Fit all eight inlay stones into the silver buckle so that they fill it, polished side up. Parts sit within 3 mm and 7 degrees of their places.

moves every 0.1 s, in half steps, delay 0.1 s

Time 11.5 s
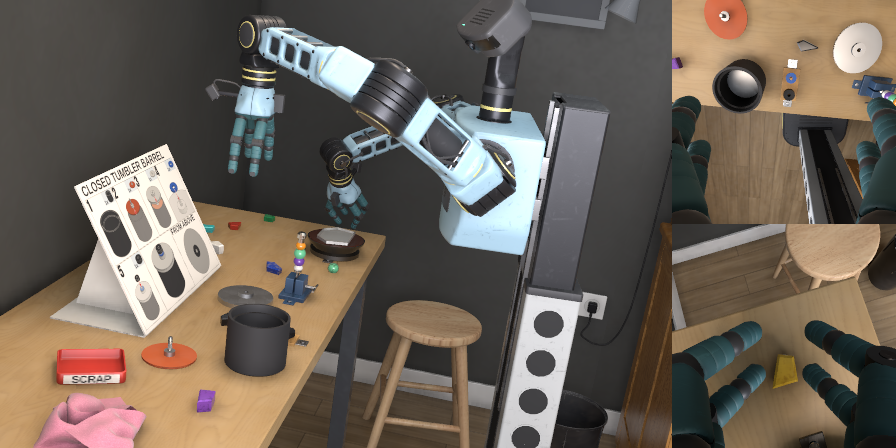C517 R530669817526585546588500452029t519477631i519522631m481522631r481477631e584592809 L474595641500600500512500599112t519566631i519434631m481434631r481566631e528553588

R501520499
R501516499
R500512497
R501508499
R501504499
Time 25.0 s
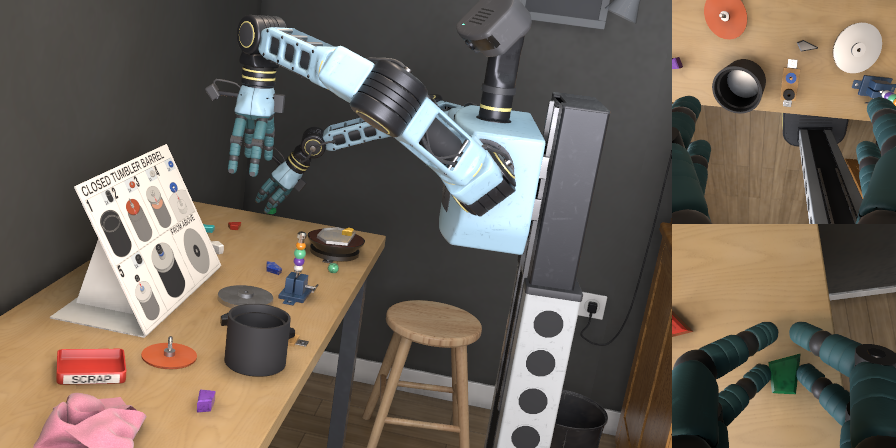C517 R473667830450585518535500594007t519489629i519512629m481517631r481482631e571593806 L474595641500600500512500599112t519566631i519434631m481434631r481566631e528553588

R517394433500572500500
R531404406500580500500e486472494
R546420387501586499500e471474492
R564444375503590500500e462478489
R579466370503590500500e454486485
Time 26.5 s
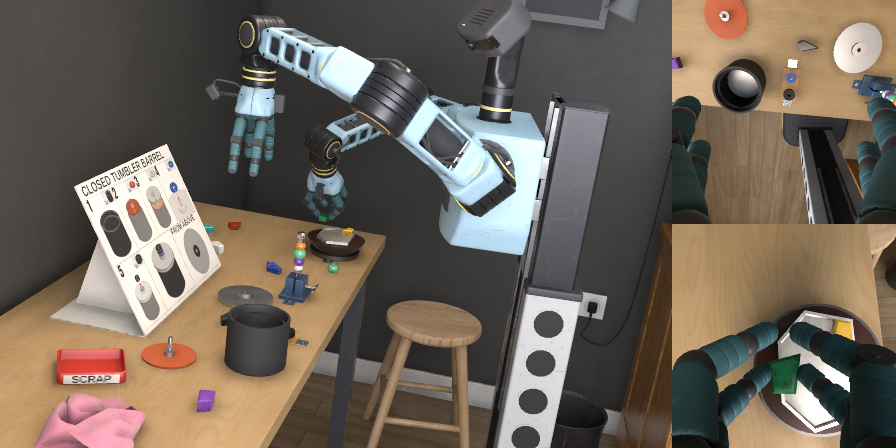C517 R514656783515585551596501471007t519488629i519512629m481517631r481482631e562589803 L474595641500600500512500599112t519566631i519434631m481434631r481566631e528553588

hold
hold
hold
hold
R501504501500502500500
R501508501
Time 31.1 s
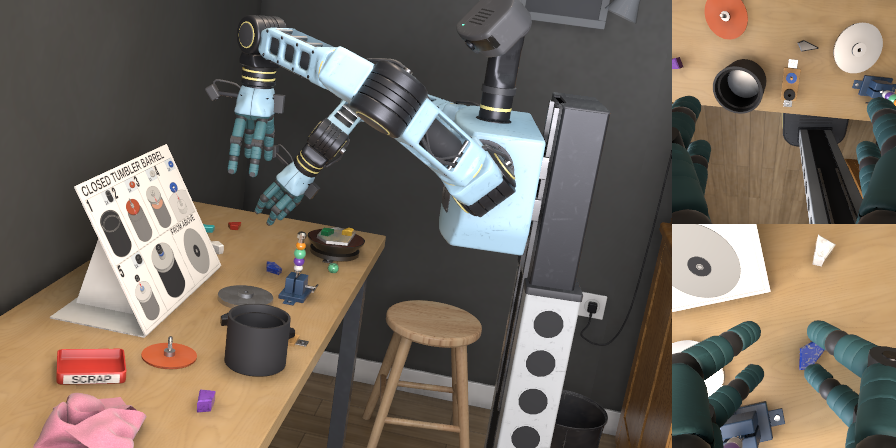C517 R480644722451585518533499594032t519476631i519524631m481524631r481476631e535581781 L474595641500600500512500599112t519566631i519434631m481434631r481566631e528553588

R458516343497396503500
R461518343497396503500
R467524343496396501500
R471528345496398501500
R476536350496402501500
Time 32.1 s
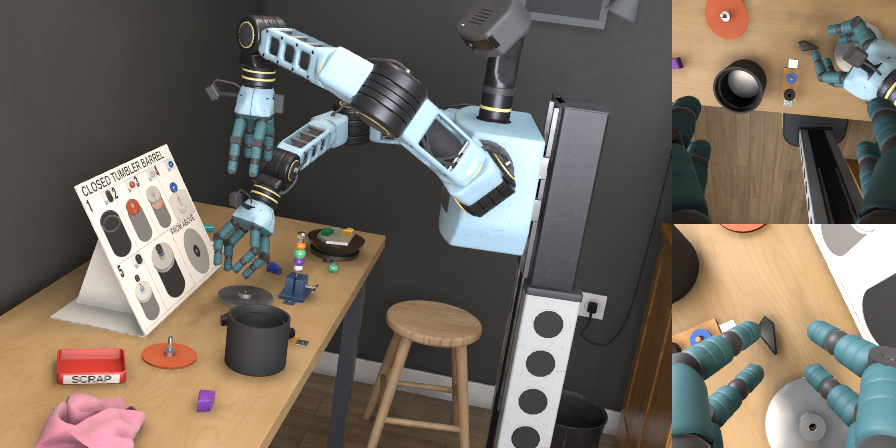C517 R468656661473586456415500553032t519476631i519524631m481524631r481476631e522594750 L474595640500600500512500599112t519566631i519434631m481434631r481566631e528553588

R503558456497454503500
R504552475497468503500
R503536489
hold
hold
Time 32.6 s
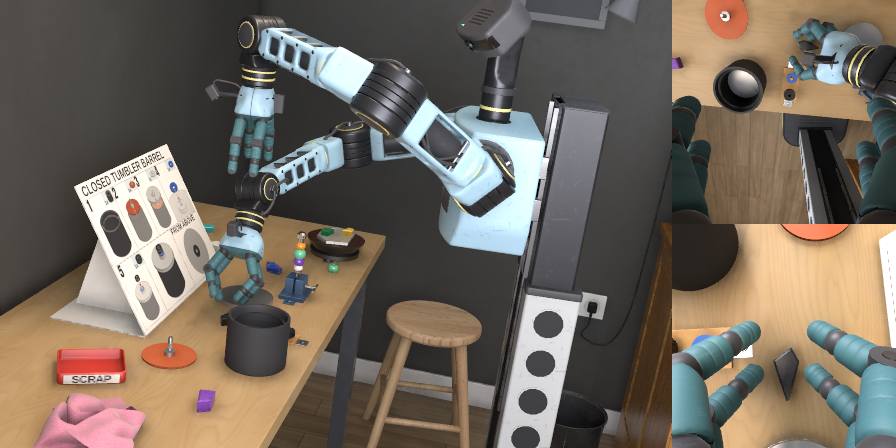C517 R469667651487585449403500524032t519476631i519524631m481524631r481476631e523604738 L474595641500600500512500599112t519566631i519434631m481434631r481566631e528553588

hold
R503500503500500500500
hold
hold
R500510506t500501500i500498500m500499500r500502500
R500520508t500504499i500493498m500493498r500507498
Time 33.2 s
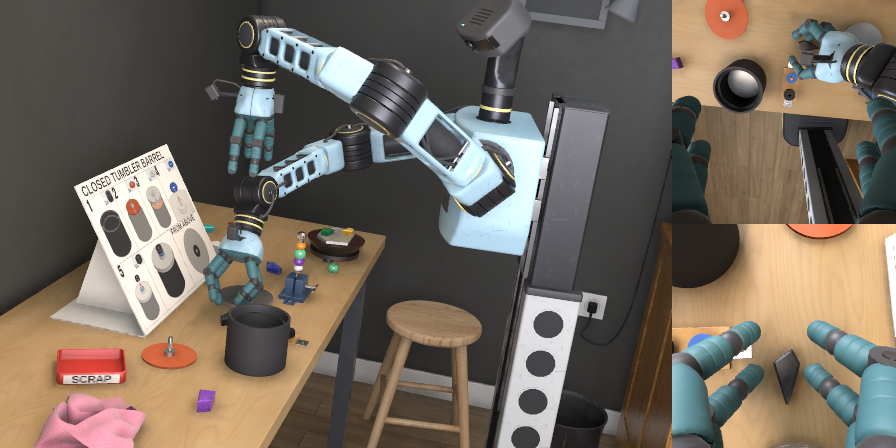C517 R469668651488585449403500523031t519476631i519524631m481524631r481476631e523605738 L474595641500600500512500599112t519566631i519434631m481434631r481566631e528553588

R500526508t500501500i500499500m500499500r500501500
R501526507
R501524504
R503522503
R504516502
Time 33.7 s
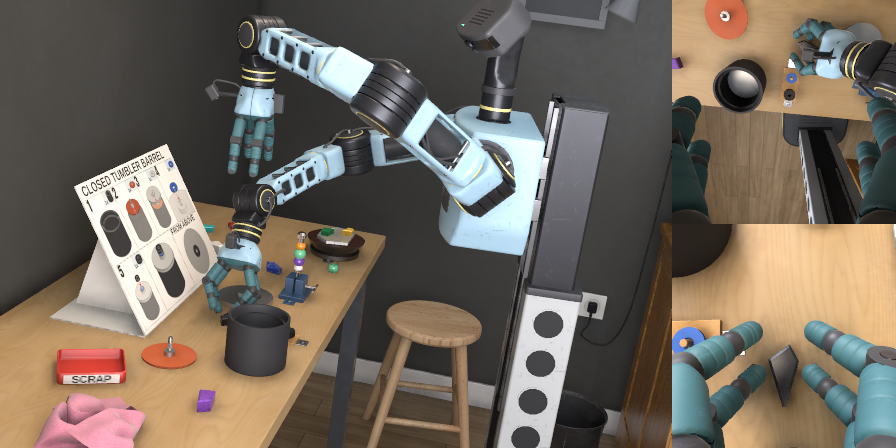C517 R468672652488585449403500523028t519478631i519522631m481522631r481478631e523607738 L474595641500600500512500599112t519566631i519434631m481434631r481566631e528553588

R503510503
hold
hold
R503500500
hold
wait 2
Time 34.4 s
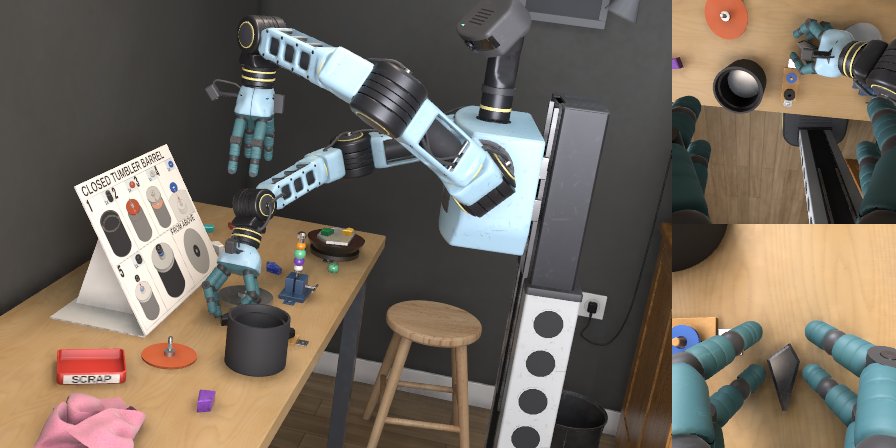C517 R468674652488585449403500523029t519478631i519522631m481522631r481478631e524608737 L474595641500600500512500599112t519566631i519434631m481434631r481566631e528553588

hold
hold
R503498503
R504498504
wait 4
R501498501t500510500i500490500m500490500r500510500
Rt500503500i500495499m500495499r500505499
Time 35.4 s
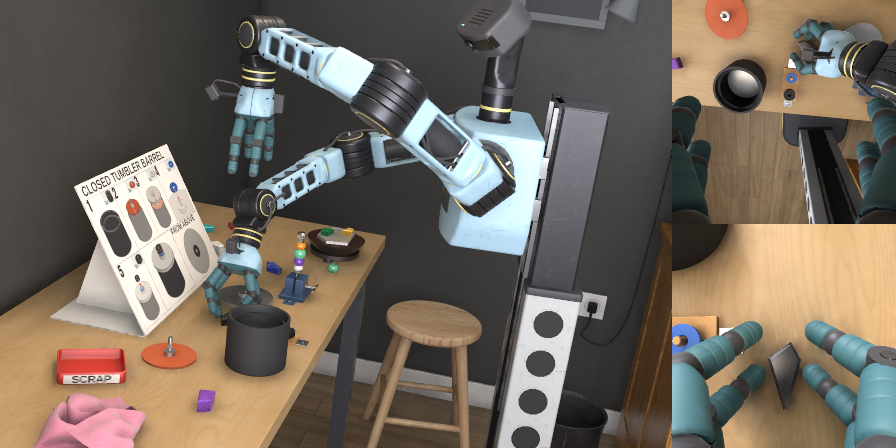C517 R468674652488585449403500523029t519478631i519522631m481522631r481478631e524608737 L474595641500600500512500599112t519566631i519434631m481434631r481566631e528553588

R500498500t500503500i500496500m500496500r500504500
Rt500505500i500495500m500498500r500502500
R501498501t500505500m500501500r500499500
hold
Rt500500499i500498499m500496499r500504499
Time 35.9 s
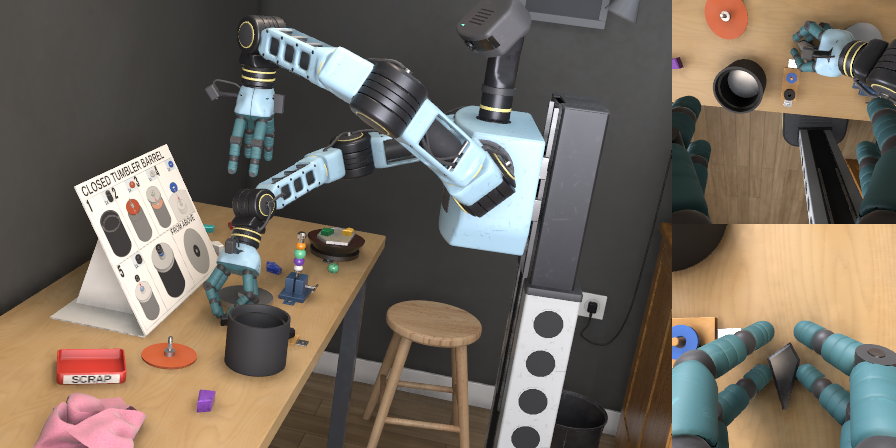C517 R468674652488585449403500523011t519486631i519514631m481518631r481482631e524608737 L474595641500600500512500599112t519566631i519434631m481434631r481566631e528553588

Rt500503499i500494498m500491498r500509498
Rt500503499i500495498m500491498r500509498
hold
hold
R501492501
R503482503
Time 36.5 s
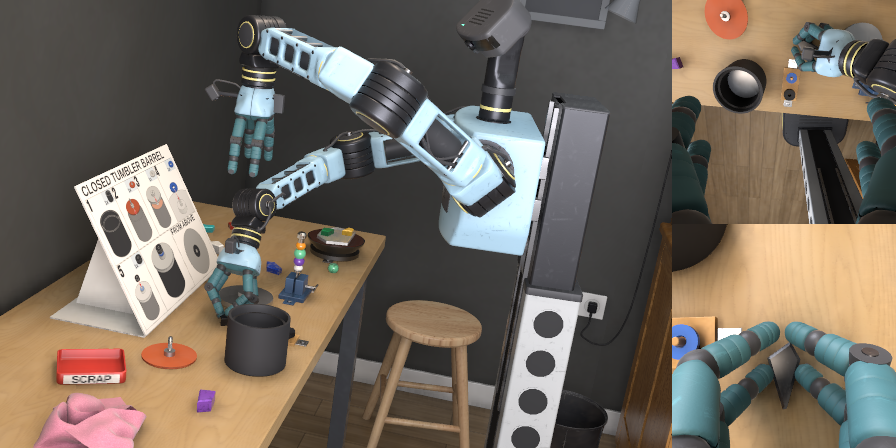C517 R468674652488585449403500523003t519490630i519508629m481516631r481484631e524608737 L474595641500600500512500599112t519566631i519434631m481434631r481566631e528553588

R503462506
R502438514500502500500
R504412534500506500500
R509394560500508500500
R512390592500512500500
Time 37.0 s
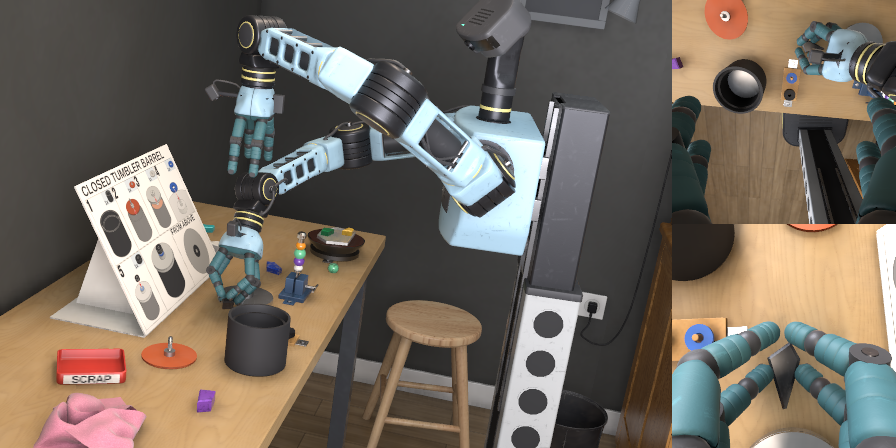C517 R468662656486585449403500526002t519490630i519508629m481516631r481484631e522602745 L474595640500600500512500599112t519566631i519434631m481434631r481566631e528553588

R516396618499512499500
R523408637499514499500e529442631
R528422648500514497500e543450632
R533436654500514497500
R539448657501512499500
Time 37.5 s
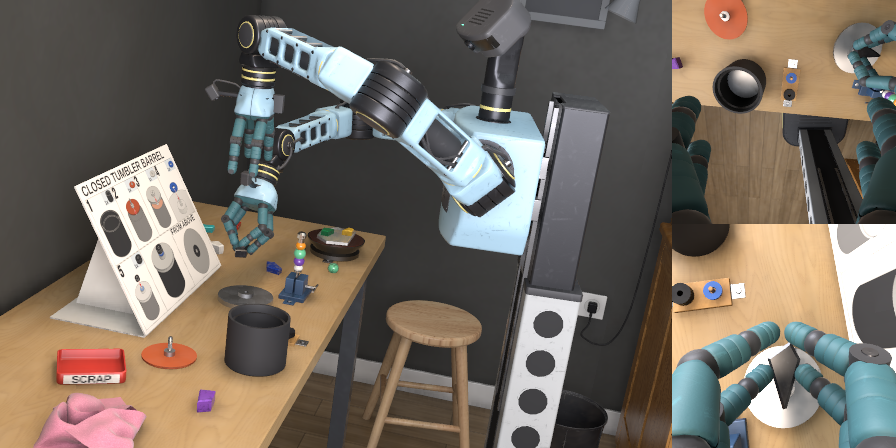C517 R471646679481585450406499534002t519490630i519508629m481516631r481484631e526592765 L474595641500600500512500599112t519566631i519434631m481434631r481566631e528553588

R544456660501512499500
R549464662501512499500
R551472662500514497500
R554476662500514497500
R559482661500514497500
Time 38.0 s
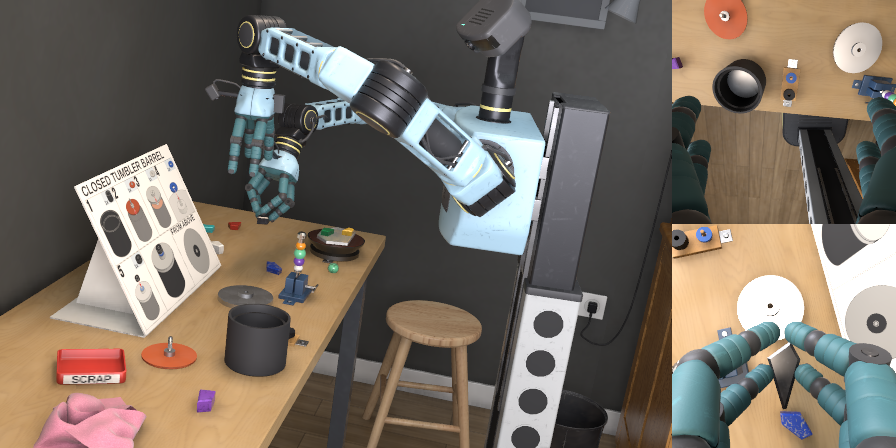C517 R479638710476584452410499543002t519490630i519508629m481516631r481484631e543589791 L474595641500600500512500599112t519566631i519434631m481434631r481566631e528553588

R563488660501514499500
R567494658501514499500
R570500656501512499500
R574506654500512497500
R577512652500512497500
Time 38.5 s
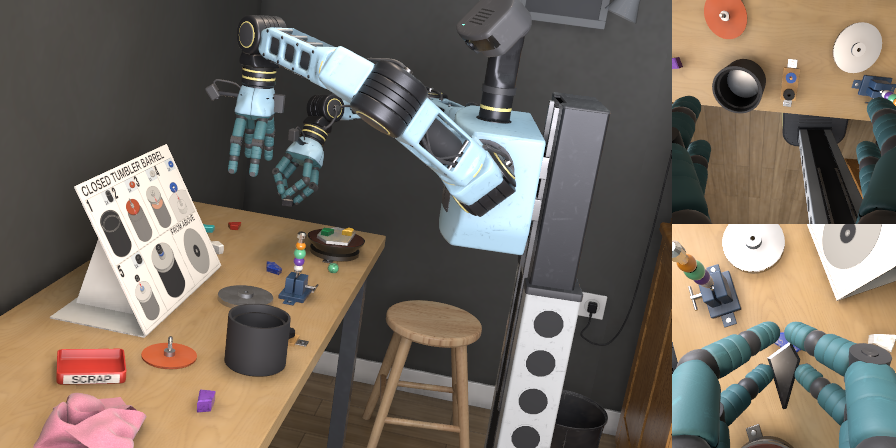C517 R491636742472584454414499551002t519490630i519508629m481516631r481484631e570589806 L474595641500600500512500599112t519566631i519434631m481434631r481566631e528553588

R580522649500514497500
R583530646501514499500
R586546641503514497500e622500491 Le497500503
R585560631503514497500
R574576606501512499500
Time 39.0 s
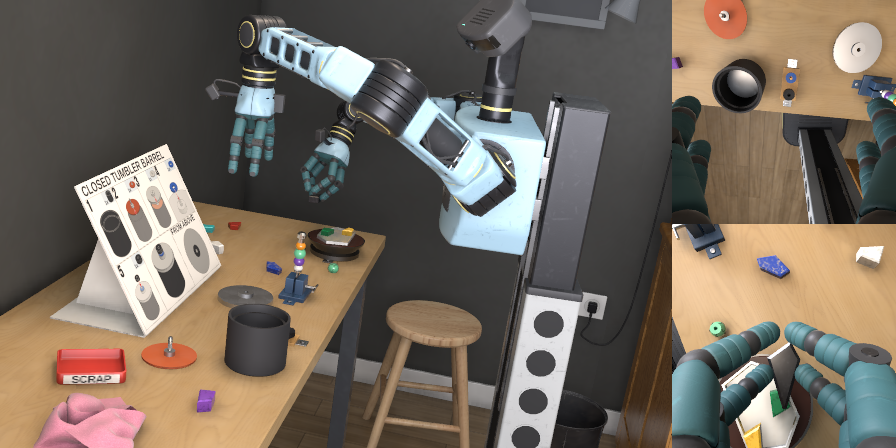C517 R506641771468584457419500559002t519490630i519508629m481516631r481484631e597589808 L474595641500600500512500599112t519566631i519434631m481434631r481566631e528553588

R559584582501512499500
R539578551
R523564528501506499500
R512540510
hold
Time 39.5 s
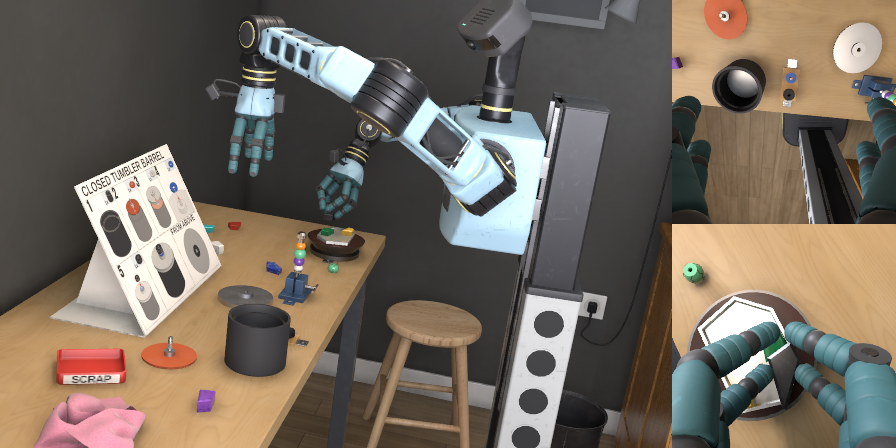C517 R515656784466584459423500564002t519490630i519508629m481516631r481484631e608589806 L474595641500600500512500599112t519566631i519434631m481434631r481566631e528553588

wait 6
R500498497
hold
hold
R500500497
hold
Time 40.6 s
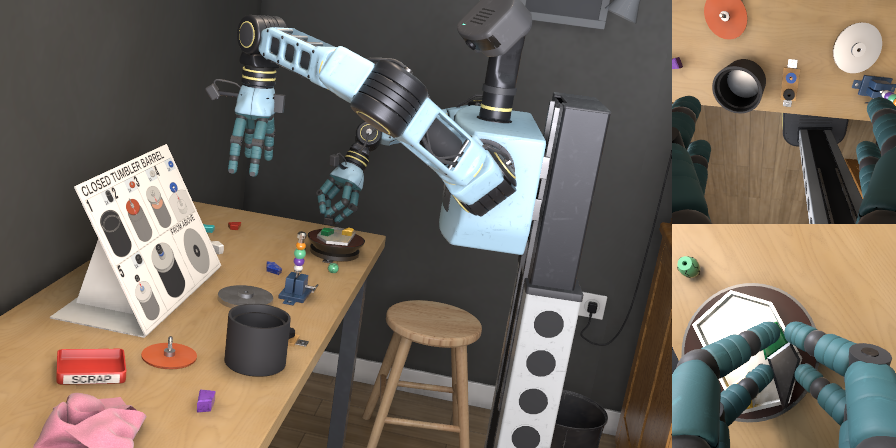C517 R516658784466585459423500564002t519490630i519508629m481516631r481484631e608589806 L474595641500600500512500599112t519566631i519434631m481434631r481566631e528553588

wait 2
R504502499500502500500
R504506499
R504514499
R504518499
R503520500
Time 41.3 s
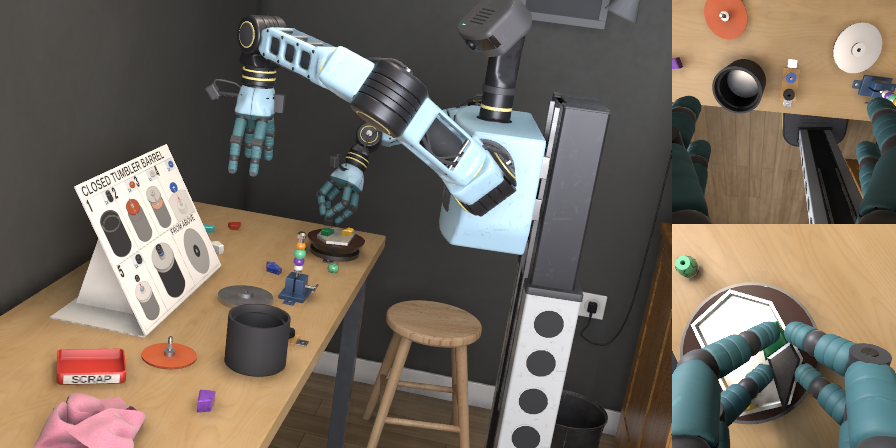C517 R516659784466585459424500565002t519490630i519508629m481516631r481484631e608589806 L474595641500600500512500599112t519566631i519434631m481434631r481566631e528553588

R501518499
R501514499
R501510499
hold
hold
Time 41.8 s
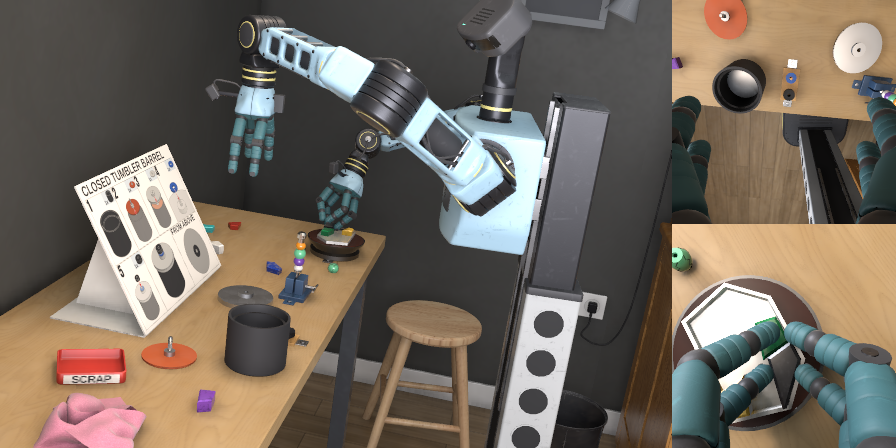C517 R516663784466585459424500565002t519490630i519508629m481516631r481484631e607589807 L474595641500600500512500599112t519566631i519434631m481434631r481566631e528553588

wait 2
Rt500499500i500501500m500494498r500506498
Rt500494501i500506501m500499499r500501499
Rt500489501i500512502m500505500r500495500
Rt500489501i500514502m500507500r500493500
Ri500510501m500507500r500493500
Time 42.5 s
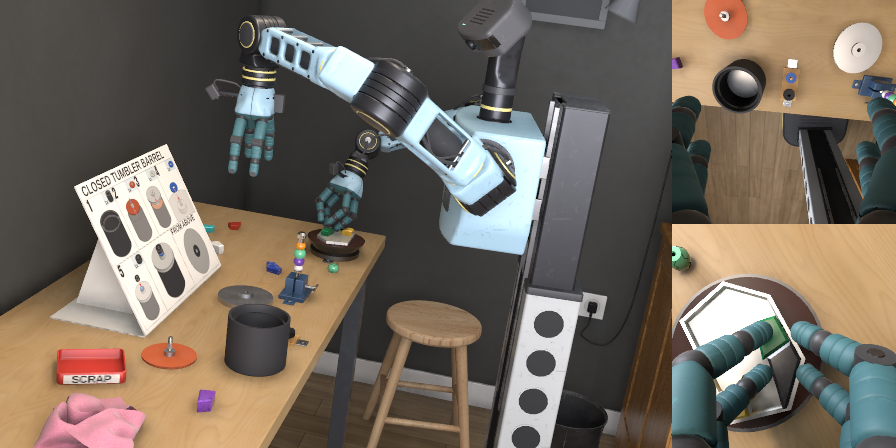C517 R516663784466585459424500565020t519481631i519517631m481519631r481481631e606589807 L474595641500600500512500599112t519566631i519434631m481434631r481566631e528553588

Rm500504500r500496500
hold
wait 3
R501494499 L494516479501498504500t500488500i500512500m500512500r500488500
R501488499 L483534455501494510500
R503480497 L468556421501492516500t500489500i500511500m500511500r500489500
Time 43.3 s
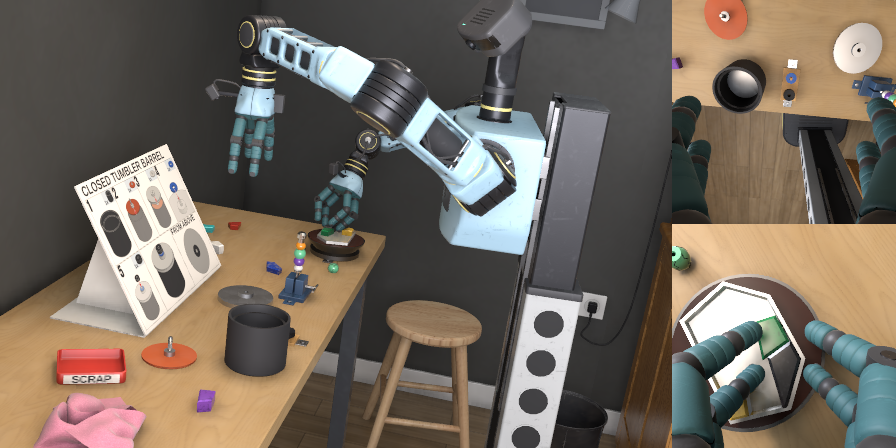C517 R516663784466585459424500565029t519477631i519522631m481523631r481477631e607589807 L474595641500600500512500599112t519564631i519436631m481436631r481564631e528553588

R502470496 L455570395502488520500t500489499i500510499m500510499r500490499
R503452497501506501500 L449580373503488524500t500489500i500511500m500511500r500489500
R501430499501510501500e527502491 L449588362502486526500t500489500i500511500m500511500r500489500e543560425
R504398499500520500500 L459594355500486530500t500488500i500512500m500512500r500488500e553564424
R507370499500528500500 L471598353499484528500t500488500i500511500m500511500r500488500e558580425
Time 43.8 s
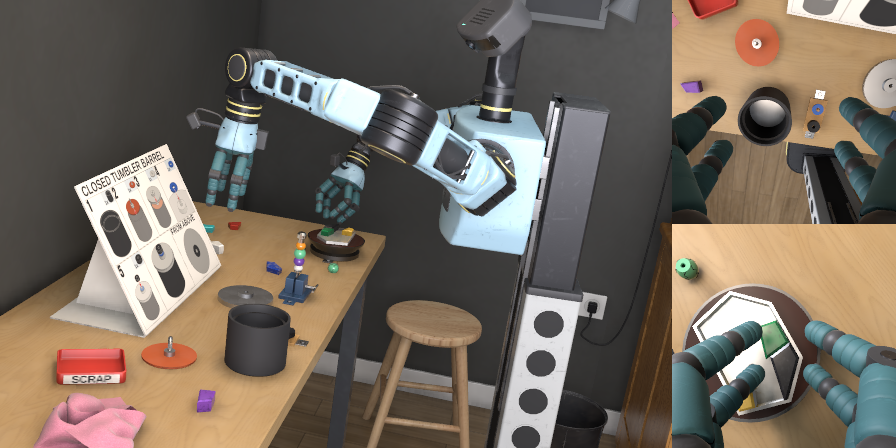C517 R516656784464585461426500567029t519477631i519522631m481523631r481477631e609589806 L465609621487599501505499600075t519545631i519453631m481453631r481547631e534562575

R511348500500534500500 L483604352497484530500t500489500i500511500m500511500r500489500
R517336501500538500500 L496610354497484530500t500495500i500510500m500510500r500495500
R521328502500540500500 L509616359497484530500t500496500i500505500m500505500r500495500
R524328502500540500500 L520622365497484530500t500499500i500501500m500501500r500498500
R524342502500538500500e496502504 L529632378497484530500t500494499i500506499m500506499r500492499
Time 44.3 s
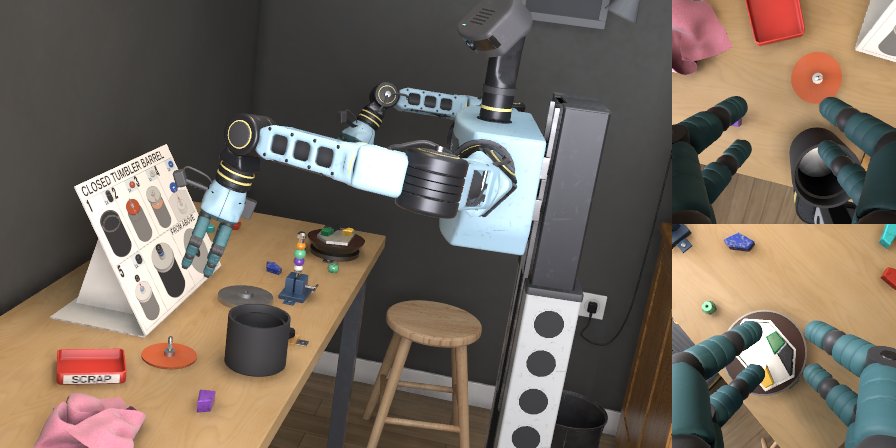C517 R517627785456585470442499582029t519477631i519522631m481523631r481477631e618588803 L460629593469595499494500600049t519532631i519467631m481467631r481535631e547579561

R521360502497534500500 L534640392495484530500t500499500i500502500m500502500r500497500
R515390502497526500500 L533638415495486527500t500497499i500506499m500506499r500495499
R513420502497518500500 L529628440495488524500t500502500i500499500m500499500r500501500
R507452502500512500500 L521604464496492517500i500499500m500499500r500501500
R504474502500506500500 L515578481498494513500
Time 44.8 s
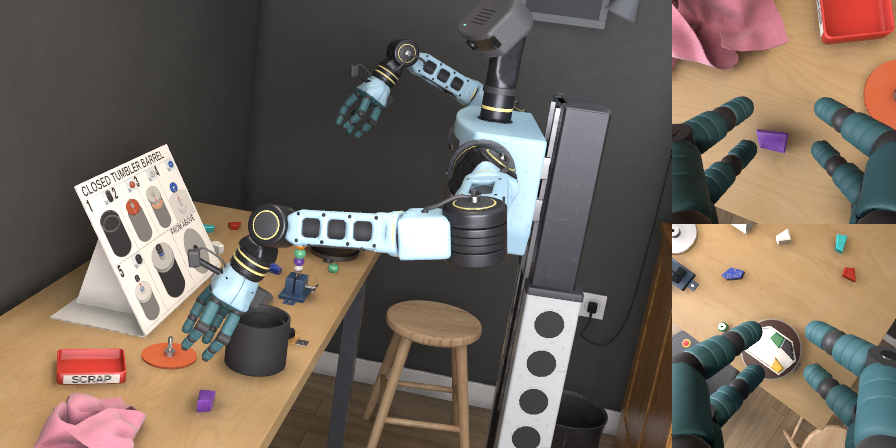C517 R521600785451585480462500592029t519477631i519522631m481523631r481477631e616588804 L465658571451587492483500599042t519529631i519471631m481471631r481530631e564593555

R503490500 L509548492
hold
hold
hold
hold
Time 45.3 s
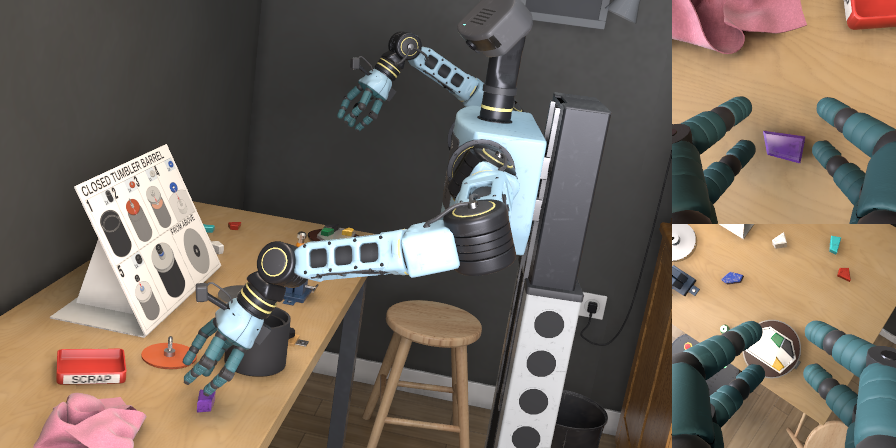C517 R521598786451585481464500593029t519477631i519522631m481523631r481477631e615588804 L467666570448585490481500598044t519530631i519470631m481470631r481531631e564593555

hold
L503498500
hold
R503500503
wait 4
L500510500
L499520501
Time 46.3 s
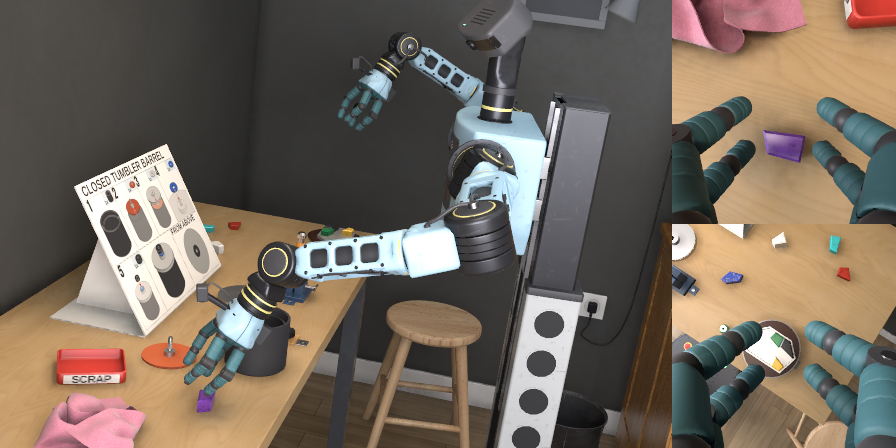C517 R521598786451585481464500593029t519477631i519522631m481523631r481477631e615588804 L467666570448585490481500598044t519530631i519470631m481470631r481531631e565593555

L499528501
L500530500
L503526500
L503522500
L503516500
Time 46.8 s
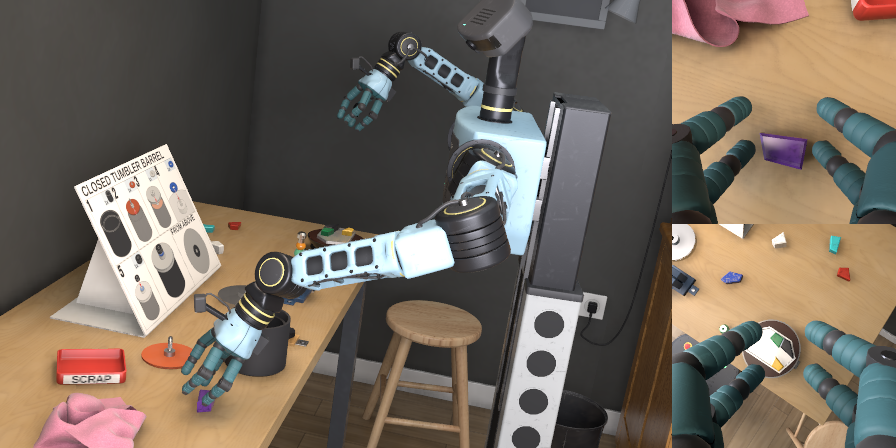C517 R521598786451585481464500593029t519477631i519522631m481523631r481477631e615588804 L466671570448585490481500598044t519530631i519470631m481470631r481531631e562592556

L500512500
hold
hold
L503500500
hold
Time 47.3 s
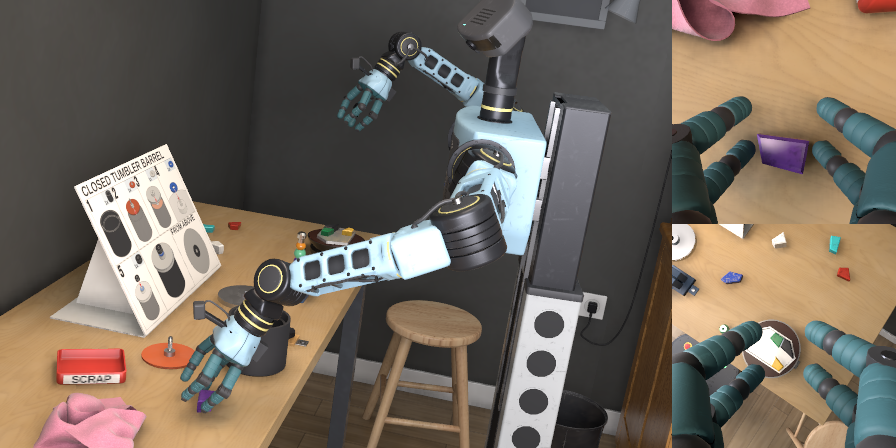C517 R521598786451585481464500593029t519477631i519522631m481523631r481477631e615588804 L466674570448585490481500598044t519530631i519470631m481470631r481531631e560592556

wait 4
L503498500
hold
hold
L503498500
hold
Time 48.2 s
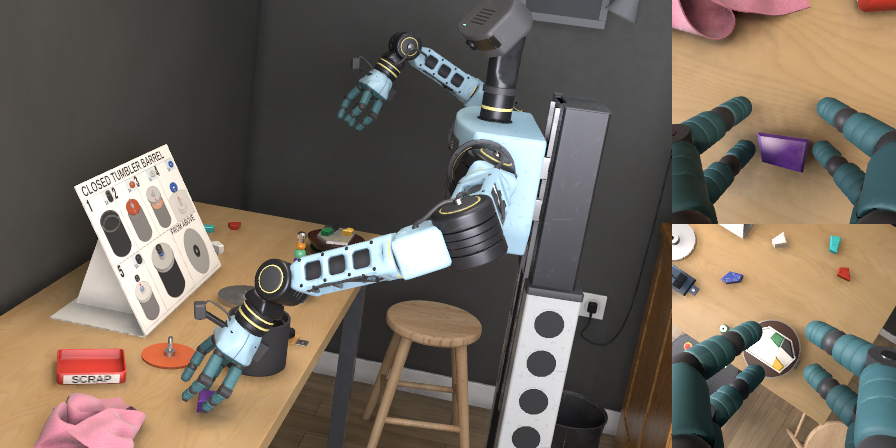C517 R521598786451585481464500593029t519477631i519522631m481523631r481477631e615588804 L466673570448585490481500598044t519530631i519470631m481470631r481531631e561592556

hold
Lt500495500i500506500m500506500r500494500
L501498501t500499500i500503500m500503500r500498500
Lt500496500i500507499m500507499r500493499
Lt500496500i500505500m500505500r500495500
hold
Lt500496500i500504500m500499500r500501500
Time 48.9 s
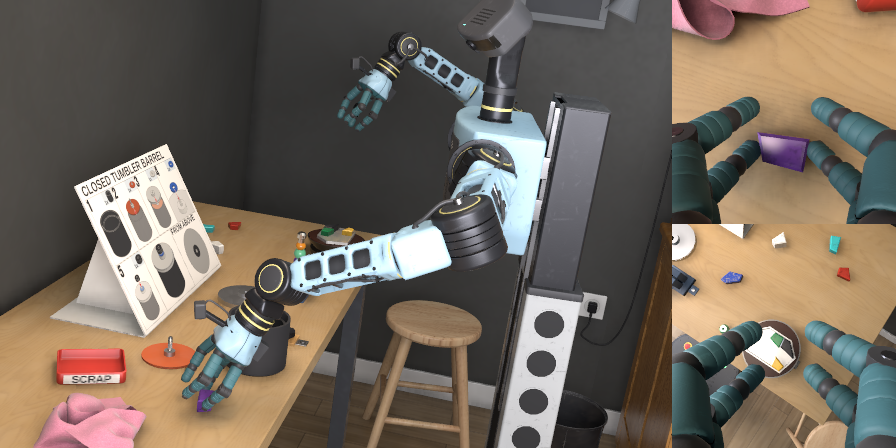C517 R521598786451585481464500593029t519477631i519522631m481523631r481477631e615588804 L466673570448585490481500598033t519526631i519476631m481475631r481525631e561592556

Lt500496500i500503500m500499500r500501500
Lt500499500m500504499r500496499
Lt500498499i500505498m500508498r500492498
Lt500498499i500506498m500509498r500491498
Li500505499
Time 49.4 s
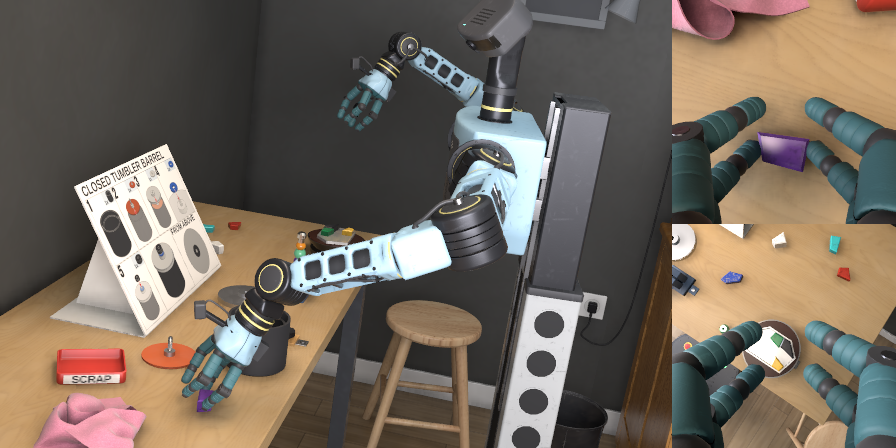C517 R521598786451585481464500593029t519477631i519522631m481523631r481477631e615588804 L466673570448585490481500598025t519522630i519481630m481475631r481525631e561592556

Lt500498500
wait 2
L503494500
L503484500
L506464503499494501500
L510440507499486501500
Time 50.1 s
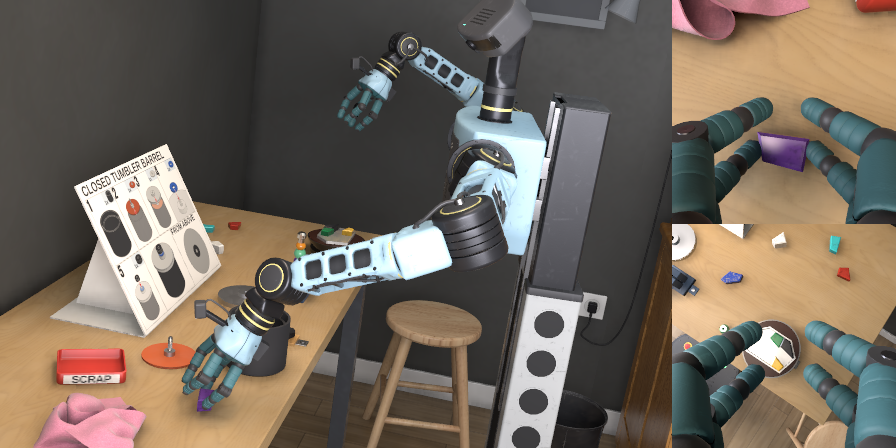C517 R521598786451585481464500593029t519477631i519522631m481523631r481477631e615588804 L467672570448585490481500598018t519519630i519485629m481476631r481524631e562592556

L526412519499472501500e530502494
L541392533500460500500e531500493
L560382551500448500500
L572380567500442500500
L577382584499440499500
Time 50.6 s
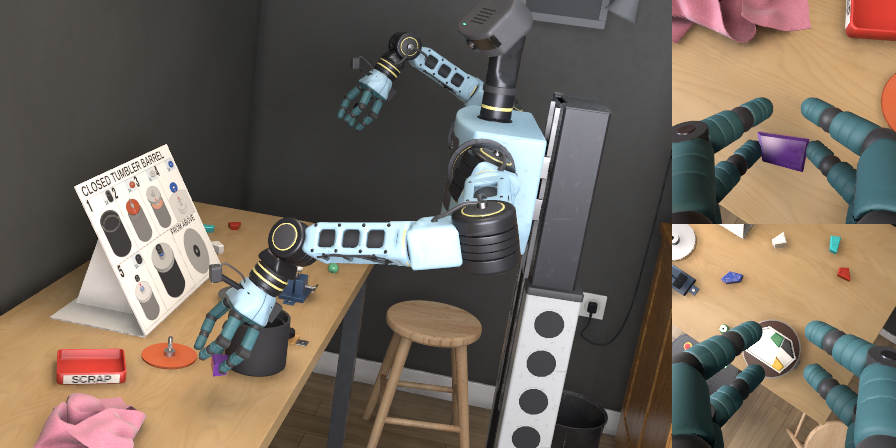C517 R521598786451585481464500593029t519477631i519522631m481523631r481477631e615588804 L472657575451585481463500593018t519519630i519485629m481476631r481524631e567593555

L580390595499438499500
L576398606499438499500
L575408616499438499500
L567418626499438499500e364430550
L562432636499438499500e348416575
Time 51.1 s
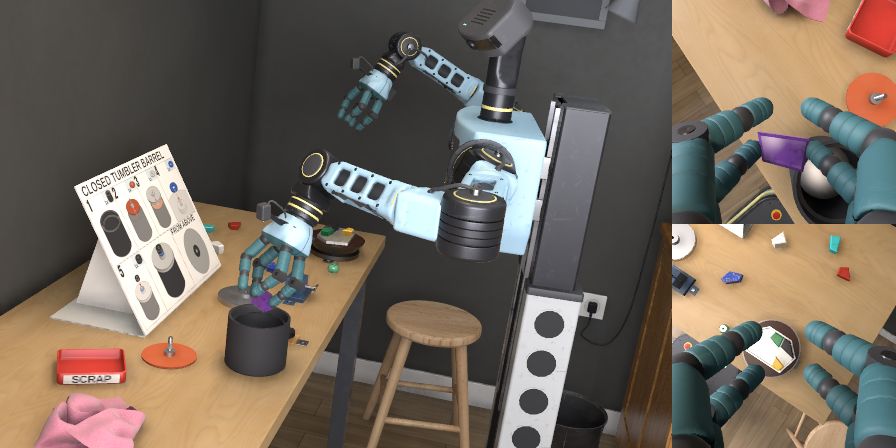C517 R521598786451585481464500593029t519477631i519522631m481523631r481477631e615588804 L487635593462585463429499570018t519519630i519485629m481476631r481524631e558588556

L551448646499438499500e342404603
L543470653497438497500e349390634
L533506654499438499500e366390659
L527538644499438499500e387418667
L521568617499442499500e411464645
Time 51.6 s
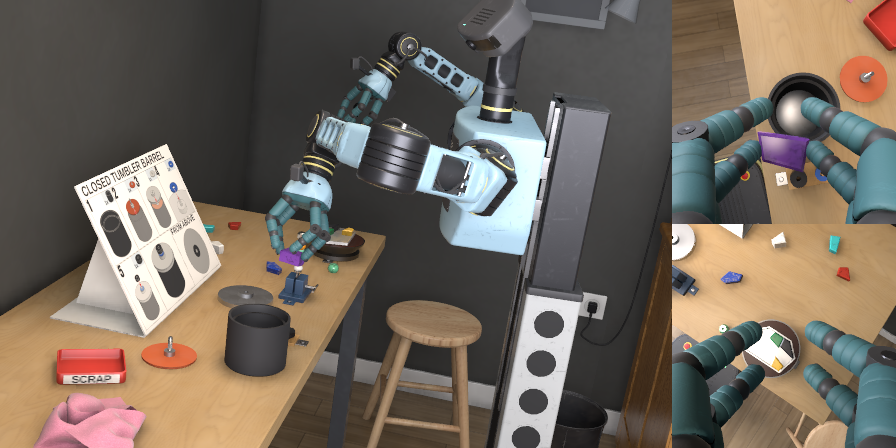C517 R521598786451585481464500593029t519477631i519522631m481523631r481477631e615588804 L496627621481585451407500536018t519519630i519485629m481476631r481524631e529570576

L516582588500450500500
L513580556501460501500
L510566534503472500500
L508542517503482500500
L505522509
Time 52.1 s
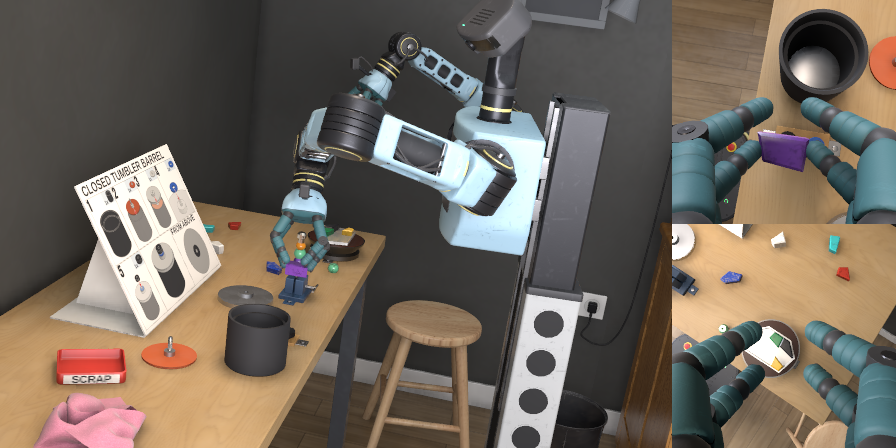C517 R521599786451585481464500593029t519477631i519522631m481523631r481477631e615588804 L500640639498584446400501505018t519519630i519485629m481476631r481524631e515568598

hold
hold
R503498497
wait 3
L502500496
hold
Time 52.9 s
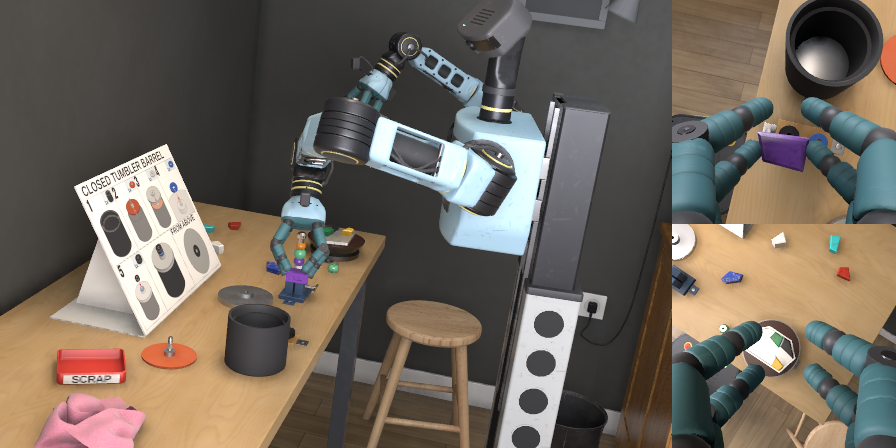C517 R521598786451585481464500593029t519477631i519522631m481523631r481477631e615588804 L500643640500585447400501501018t519519630i519485629m481476631r481524631e514569599

hold
hold
hold
B501500497
B503500489
B506499478
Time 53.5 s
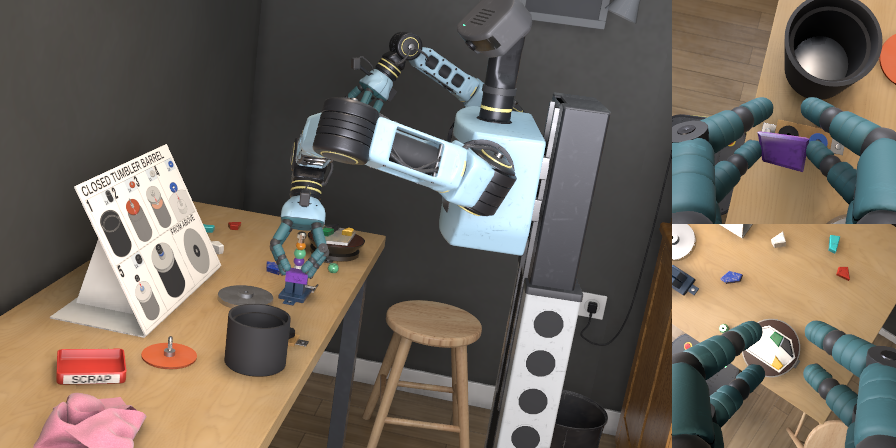C517 R522598787450585481464500593029t519477631i519522631m481523631r481477631e616588804 L500643640500585447400501501018t519519630i519485629m481476631r481524631e514569599

B510498467
B513498456
B515498446
B517497437
B519496431
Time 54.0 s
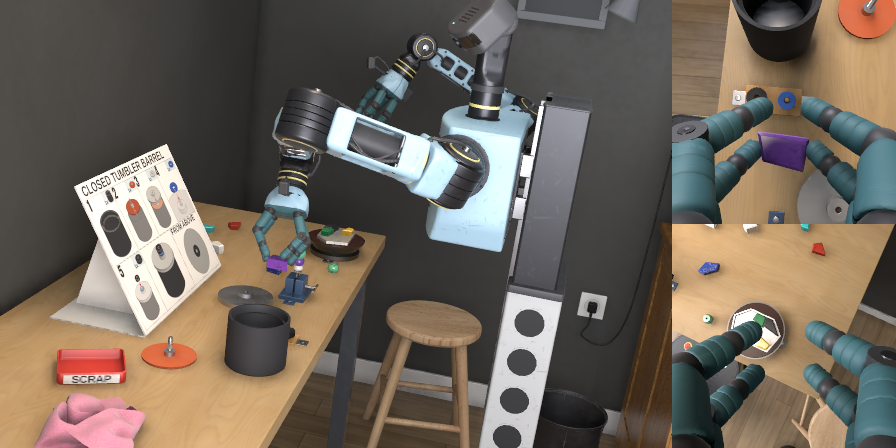C517 R533599799448585489479500598029t519477631i519522631m481523631r481477631e627588802 L488644658492585447401501517018t519519630i519485629m481476631r481524631e498569613

B521496426
B522496423
B522496422
B522496423
B521496425
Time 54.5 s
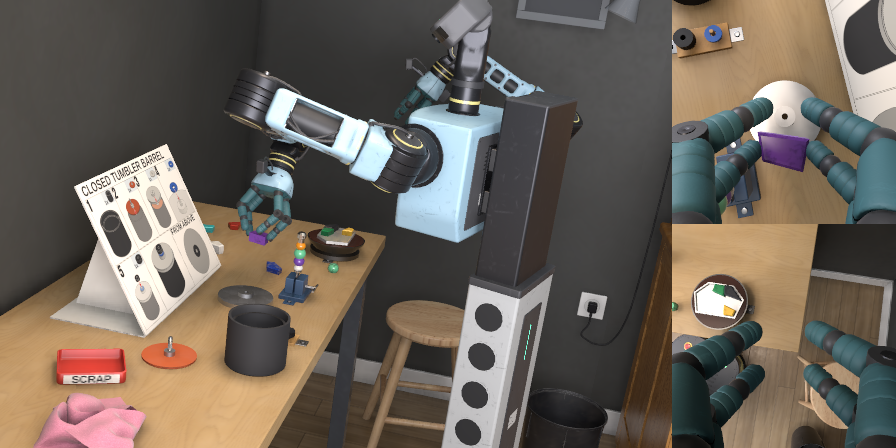C517 R559599818447585504507500600029t519477631i519522631m481523631r481477631e649588794 L476643695477585452410501544018t519519630i519485629m481476631r481524631e473569648

B520496429
B518497435
B516497443
B513498452
B510498463
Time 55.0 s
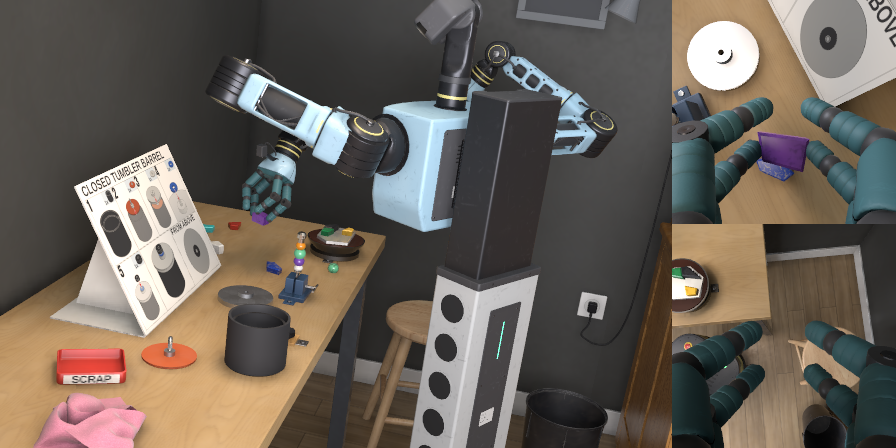C517 R585598827450585517531500595029t519477631i519522631m481523631r481477631e667588781 L474643728466584459424501564018t519519630i519485629m481476631r481524631e460569685

B507499474
B504499485
hold
hold
hold
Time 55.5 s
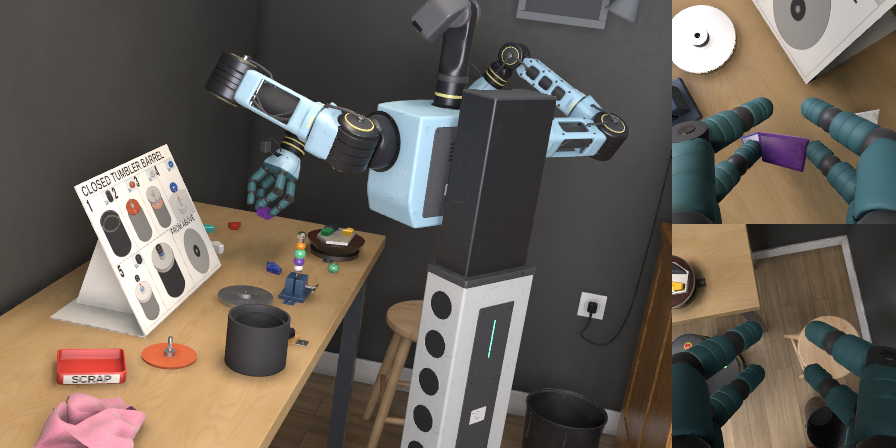C517 R592598828451585520538500593029t519477631i519522631m481523631r481477631e673588776 L476643737463584461428501570018t519519630i519485629m481476631r481524631e458569698

hold
hold
L518502516500512500500
L537504537501524501500
L562506565501542501500
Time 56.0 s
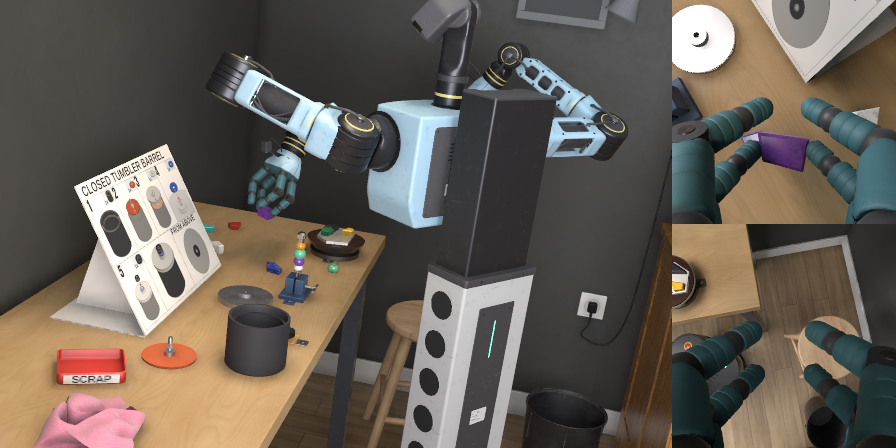C517 R592598828451585520538500593029t519477631i519522631m481523631r481477631e672588776 L477644738462584462430501572018t519519630i519485629m481476631r481524631e458569699

L581506585503554500500
L598506603501564499500
L607508611501570499500
L611510615501574499500
L613512616501576499500
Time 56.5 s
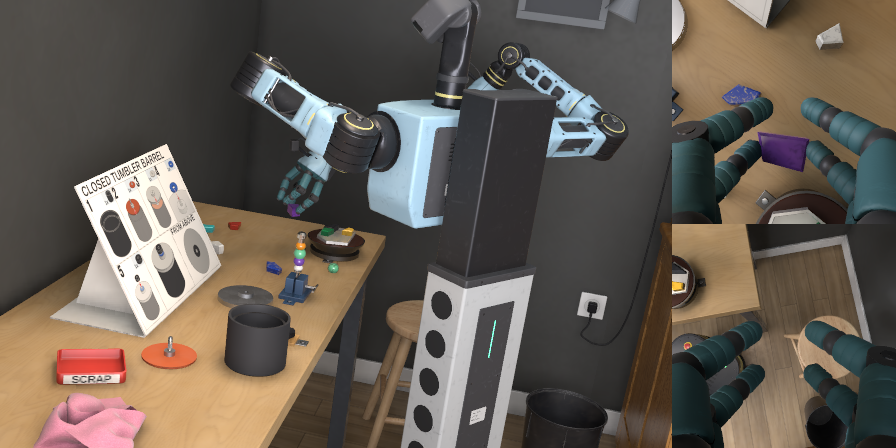C517 R592599828451585520538500593029t519477631i519522631m481523631r481477631e672588776 L493645757450584479462501592018t519519630i519485629m481476631r481524631e468570716

L613518616501576499500
L610524613501574499500
L601534600503570497500
L584542586503562497500
L560546559504546499500
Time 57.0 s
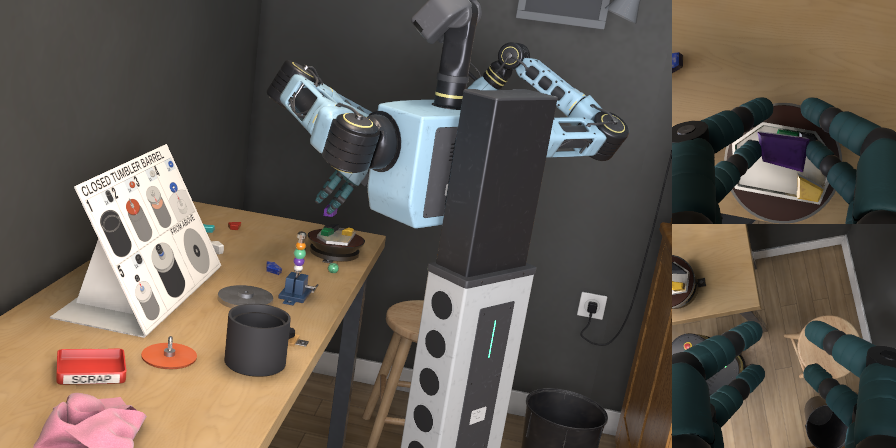C517 R592599828451585520538500593029t519477631i519522631m481523631r481477631e672588776 L514650780447585504510502600018t519519630i519485629m481476631r481524631e486574732

L537544537504532499500
L519532518
hold
L503506500501504499500
hold
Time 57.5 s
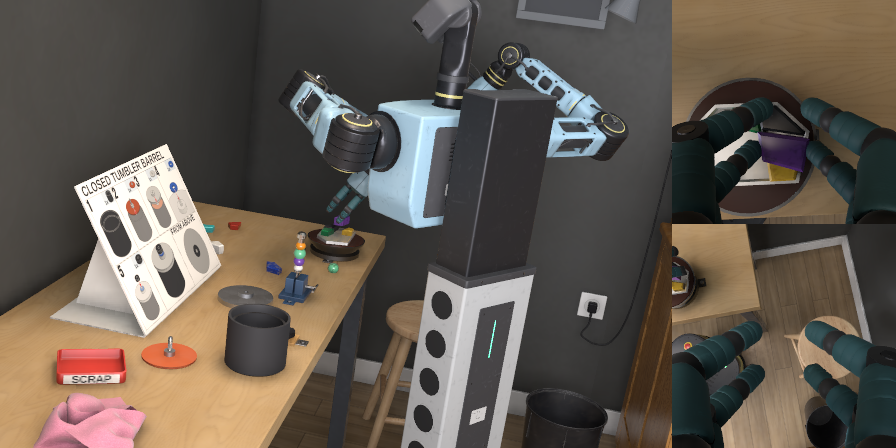C517 R592598828451585520538500593029t519477631i519522631m481523631r481477631e672588776 L520657787449585514527500596018t519519630i519485629m481476631r481524631e493579736

hold
hold
L497502497
L497506497
L497514497500502500500
L497520497
